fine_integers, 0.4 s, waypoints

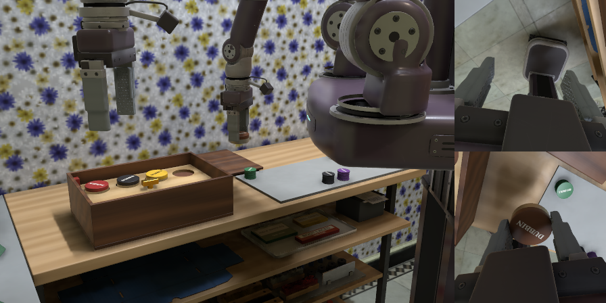R 325 -354 162, 0 -1 -100, -26 -96 1, 54. L 441 215 338, 0 0 -100, 0 -100 0, 94. Camera 176 853 484, 14 -95 -29, -99 -14 -1
32546,-35389,16154,31012,-4182,-36,5440,44148,21537,33835,-31393,1,22,9400

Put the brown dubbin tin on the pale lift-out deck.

44574,-28194,15001,31319,1566,82,4061,44134,21569,33841,-31406,-19,31,9400
